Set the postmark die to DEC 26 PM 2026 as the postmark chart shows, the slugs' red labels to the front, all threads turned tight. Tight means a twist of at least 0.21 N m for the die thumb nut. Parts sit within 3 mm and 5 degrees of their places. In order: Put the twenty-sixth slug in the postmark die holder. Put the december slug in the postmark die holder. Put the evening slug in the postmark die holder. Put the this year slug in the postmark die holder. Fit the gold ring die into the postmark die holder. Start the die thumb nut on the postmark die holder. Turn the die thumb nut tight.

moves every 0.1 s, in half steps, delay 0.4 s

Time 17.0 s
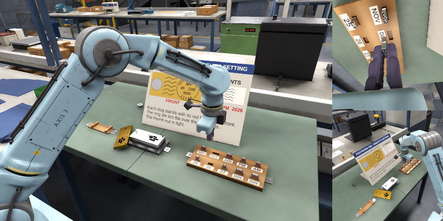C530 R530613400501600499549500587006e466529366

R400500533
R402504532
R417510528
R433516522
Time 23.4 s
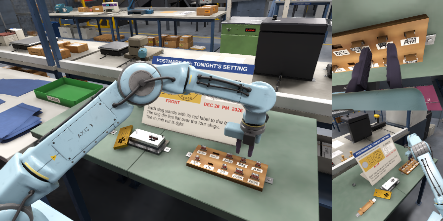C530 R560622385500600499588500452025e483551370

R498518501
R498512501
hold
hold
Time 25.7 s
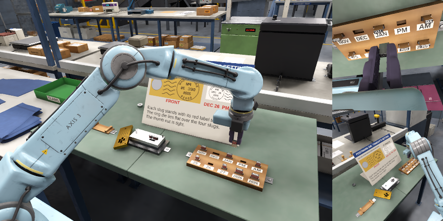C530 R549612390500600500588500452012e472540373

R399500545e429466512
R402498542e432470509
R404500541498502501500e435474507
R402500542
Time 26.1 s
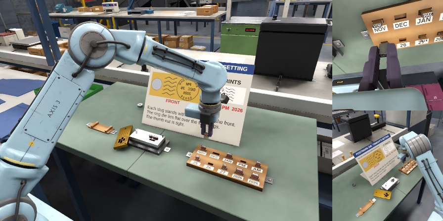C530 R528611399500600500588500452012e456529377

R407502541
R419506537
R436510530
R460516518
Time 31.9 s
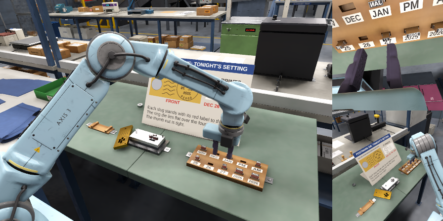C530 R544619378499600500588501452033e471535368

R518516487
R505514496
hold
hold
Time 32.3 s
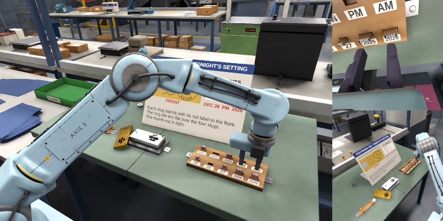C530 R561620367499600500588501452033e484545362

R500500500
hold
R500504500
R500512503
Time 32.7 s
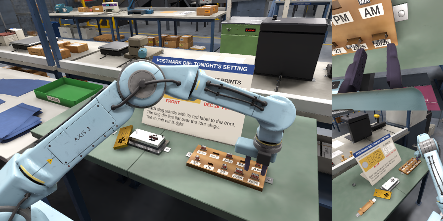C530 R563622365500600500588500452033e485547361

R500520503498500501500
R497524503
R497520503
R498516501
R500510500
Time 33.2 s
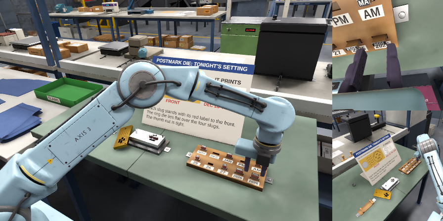C530 R563624365500600500588500452033e486547361

hold
hold
R500500500500500500481
hold
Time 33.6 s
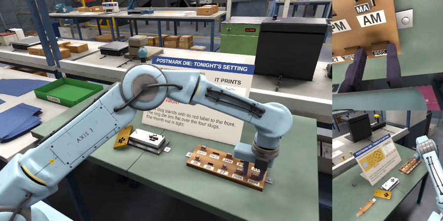C530 R563628366499600500588500452033e486549362

hold
hold
hold
hold
hold
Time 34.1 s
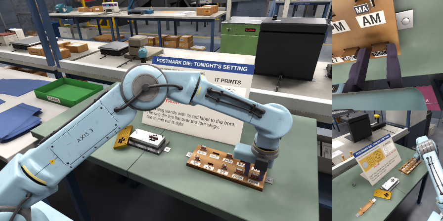C530 R563628366499600500588500452023e486549362

R500500500500500500490
hold
hold
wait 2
R500482500
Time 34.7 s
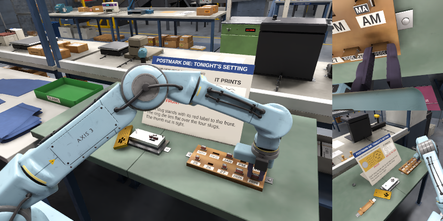C530 R563628366499600500588500452020e487549362

R497462500
R489442506
R479434512
R455440524
R433458538
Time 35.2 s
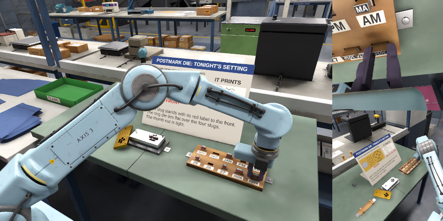C530 R563627366499600500588500452020e486549362

R417478551
R410492551
R407498551
R407498554e432458515
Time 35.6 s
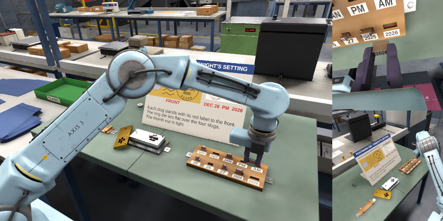C530 R557614368500600500588500452020e479540363

R407500554
R409500553
R407500554
R409500553
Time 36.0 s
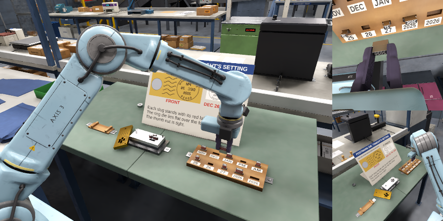C530 R538611380500600500588500452020e464529369

R409498553
R409498553
R410500551
R412502550
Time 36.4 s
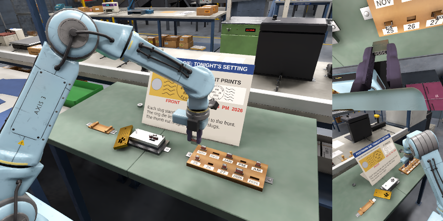C530 R517611391500600500588500452020e449521372

R424506543
R440510534
R464516522
R482520510
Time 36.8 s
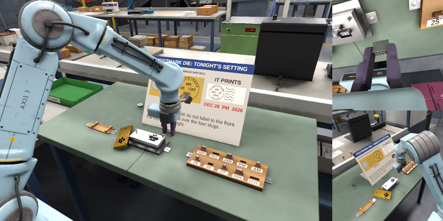C530 R497611403500600500588500452020e435517374

hold
R500504500
hold
hold
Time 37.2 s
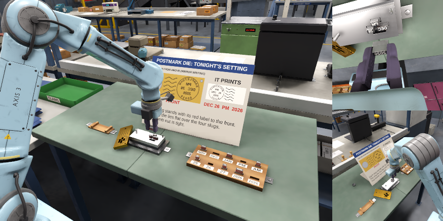C530 R484614411500600500588500452020e427516376

hold
R500502500502500499500
R501508502503502497500
R500510500
R500510500
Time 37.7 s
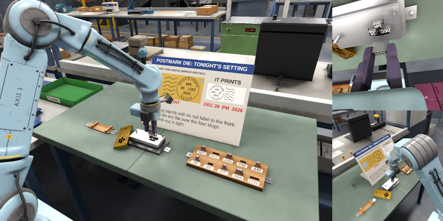C530 R483615411499600500588500452020e427516377

R500510500
R500510500
R500510500
R500510500
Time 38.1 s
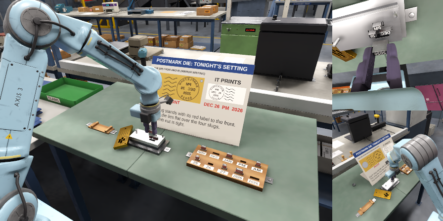C530 R483617411501600501587500451020e427516377

R500510500
R499510498
R499508498
R500508500
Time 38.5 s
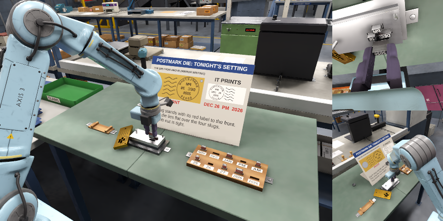C530 R483619411501600501587500451020e428517378

R500510500
R500510500
R500510500
R500510500
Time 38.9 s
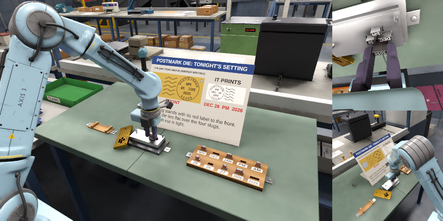C530 R483621411500600501587500451020e428518379

R500510500
R500508500
R500506500
hold
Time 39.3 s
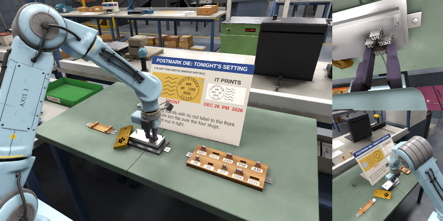C530 R483623411500600501587500451020e429519380

hold
R500500500
hold
hold
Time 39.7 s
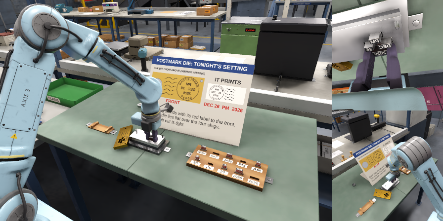C530 R483625411500600501587500451020e429520381

hold
R500500500500500500510
R500500500500500500506
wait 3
R502500499
R502492499
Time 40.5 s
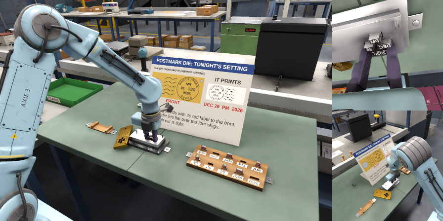C530 R483625411500600501587500451027e429520381

R500476500
R494462505500496500500
R480460514499490496500
R465466524495482491535
R452480532493476488500
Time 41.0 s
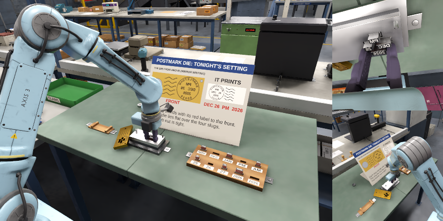C530 R483624411500600501587500451026e429519381

R449490535493474485500
R447496536493472482500
R445498538494472484500
R445504538496470483500
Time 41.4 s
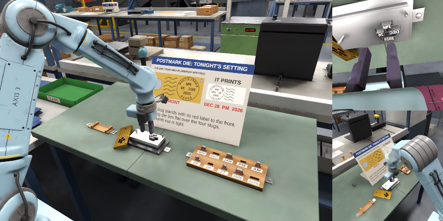C530 R479616414504600500591497458029e423516378

R449512535496472483500
R454522533497476487500
R466528525499482490500
R482528513
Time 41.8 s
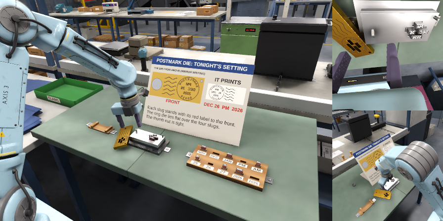C530 R467614422516599497596484478061e411515379

R493522504
R500512500500500500500
hold
hold
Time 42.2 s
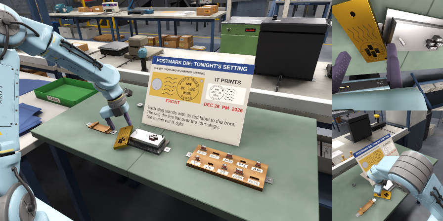C530 R457619429527596499596473496061e402518382

hold
R502508499
R504518499
R506526498
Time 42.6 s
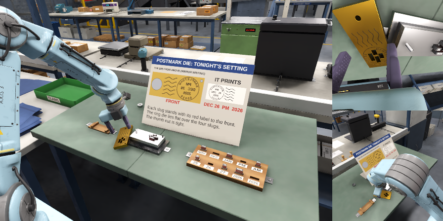C530 R456622429528596499596472497061e401519384

R506526498
R504520499
R503516500
hold
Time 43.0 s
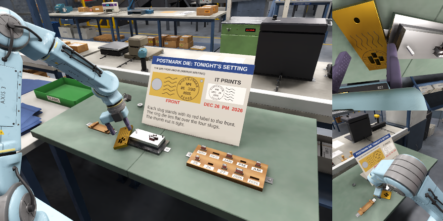C530 R457625429528596499596472497061e402520385

hold
R497500500500500500488
hold
R500500500
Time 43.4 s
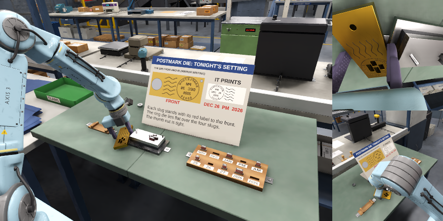C530 R458629429528596499596472497061e403522388

hold
hold
hold
R496484501500500500490
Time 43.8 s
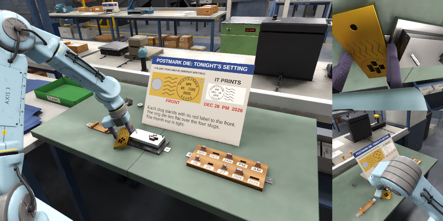C530 R458629429528596499596472497056e403522388

R492468499500498500500
R489456499500486503500
R492450499501470507500
R499454496499456511500
R506462492497448515500
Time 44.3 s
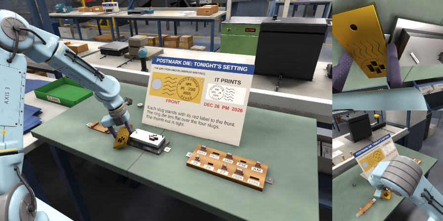C530 R457627429528596499596472497056e403522387

R518472490494442518500
R525482487493440516500
R528490484492442515500
R531494484492442515500
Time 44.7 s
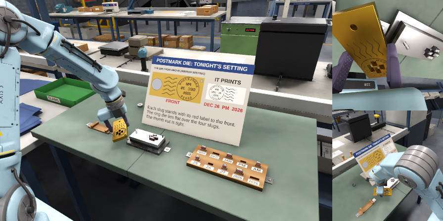C530 R456618428522597505595478523056e406515378

R533498483490442513500
R530502483488446510500e553510498
R525504487491462508500e540510501
R524506488495478504500
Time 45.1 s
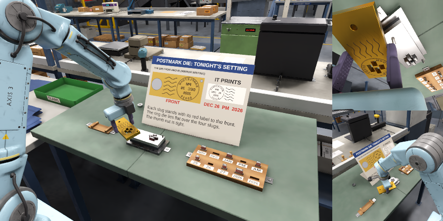C530 R462615425507600506576491564056e420512371

hold
R502498499498498501500
hold
hold
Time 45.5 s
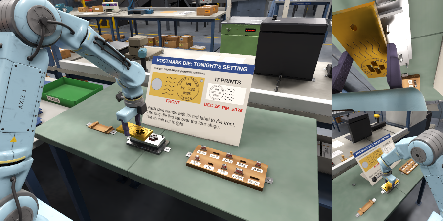C530 R468616422499600501551500586055e430513370

R512496505497502500500
R527496511
R536498515
R533500514499500498500
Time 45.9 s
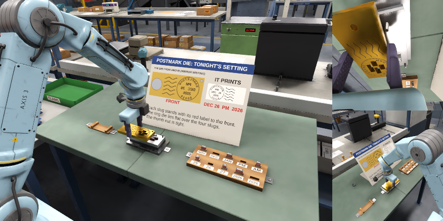C530 R469616421499600500548500588055e432514371

R525502511
R516506507
R508506504
R501506502
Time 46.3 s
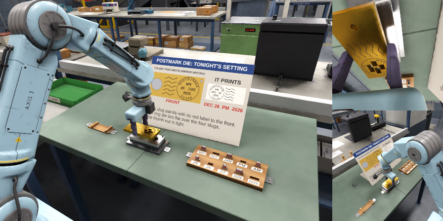C530 R475616424499600499549501587055e434516373

R499508498
R499508498
R500508500
R500508500
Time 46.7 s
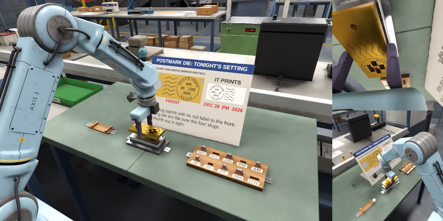C530 R478618425500600499549501587056e437518375

R499508498
R499508498
R500508500
R500508500
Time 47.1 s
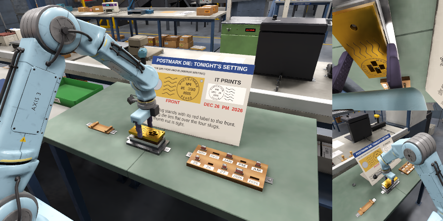C530 R478621425500600499549501587056e437519377

hold
hold
R499504498500500500510
hold
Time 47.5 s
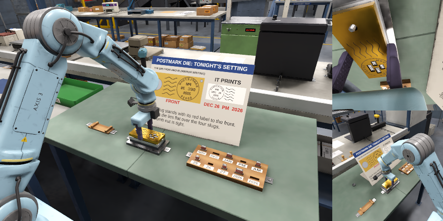C530 R478623425500600499549501587056e438520378

hold
hold
R500500500
R501498502
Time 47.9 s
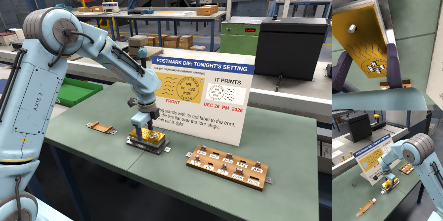C530 R478624425500600500549500587061e438520378

R501494502
R500480503
R497468505500496500500
R480468517501478502500
R463474528501456502472
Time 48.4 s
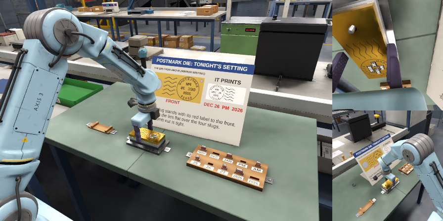C530 R478624425500600499549501587066e438520378

R457484533500428503500
R459492532500406503500
R463498531501398504500
R459500532501398504500
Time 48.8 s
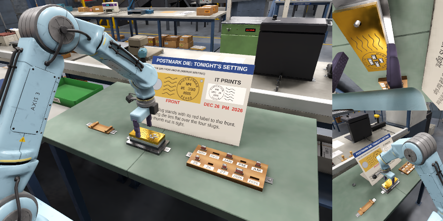C530 R476618427499600500543501590066e436518376

R459500532498398504500
R459500532497396503500
R460500530498396501500
R462500529497398503500
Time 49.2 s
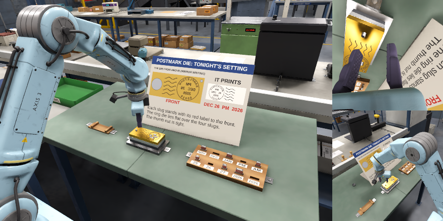C530 R467616434497600499478501598038e437518376

R462500532497396503500
R460502533496396501500
R463500534497398500500
R464500535497398500500
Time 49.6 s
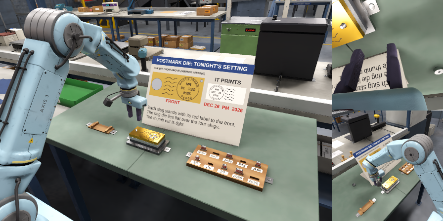C530 R458616441498600495415501553038e439521378

R468502537496398498500
R469502541497396497500
R475502542499398498500e508522519
R482500547499398498500e511524519
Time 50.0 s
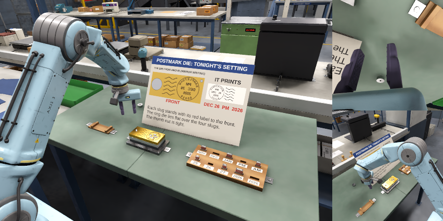C530 R450616448502600492403500476038e440524382

R490502550499396496500e511524522
R494502552499396496500
R507504549500398497500
R518506547502402496500
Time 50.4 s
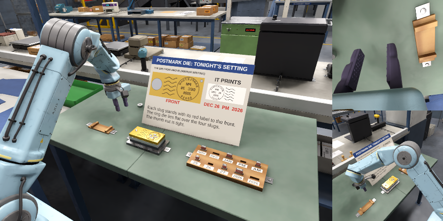C530 R443616457510599494449500414038e440529387

R527504545503404497500
R536504546503408497500e559548505
R558506554502436499500e564570517
R575510562502474499500e537574532
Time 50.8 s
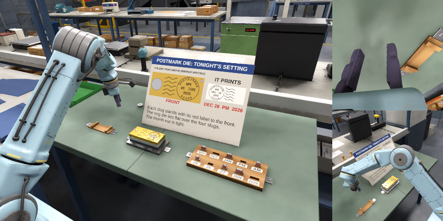C530 R442617468514599503525499403038e443535392

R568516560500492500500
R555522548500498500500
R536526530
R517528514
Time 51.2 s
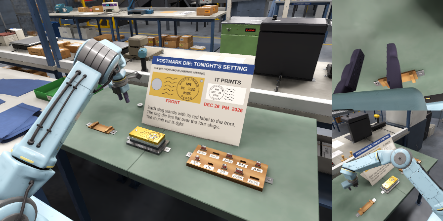C530 R451617479511599513578500437038e454545395

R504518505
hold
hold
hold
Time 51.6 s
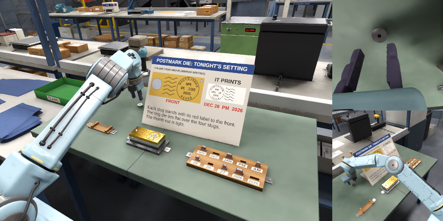C530 R463622490510599513580500440038e455559402

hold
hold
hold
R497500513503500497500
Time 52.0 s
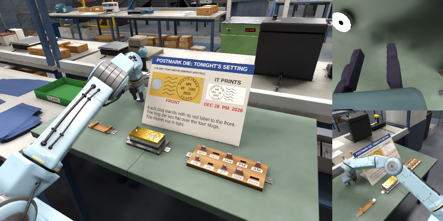C530 R464624490511599513580500439038e455560403

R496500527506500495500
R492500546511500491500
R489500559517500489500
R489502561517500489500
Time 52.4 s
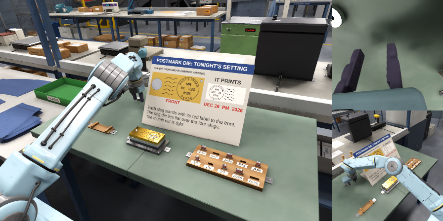C530 R464624490511599513580500439038e455560403

R492504553514500488500
R493504542511500491500
R493502526506500495500
R500500513503500497500
